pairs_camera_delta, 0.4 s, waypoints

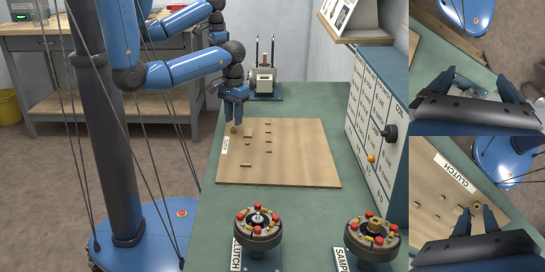R 97 -55 1196, 5 87 48, -72 -31 62, 29. L 53 -299 1444, 5 87 49, -30 -45 84, 94. Base. Camera 593, -5 -87 -48

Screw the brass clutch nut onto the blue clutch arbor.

R: position x=+1 y=+24 z=+14 rotation rx=+0.1 ry=+1.2 rz=+0.7 | L: position x=+0 y=+0 z=+0 | base forward=+0 left=+0 turn_left=+0.0
